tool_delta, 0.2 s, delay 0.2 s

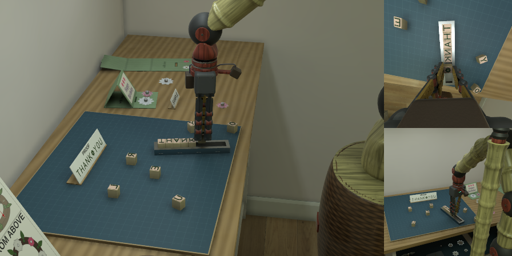R 34 741 1383, -1 100 0, -8 -1 100, 23. Base. Camera 811, 0 47 88, 100 -1 0

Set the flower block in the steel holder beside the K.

R503500503500500500495
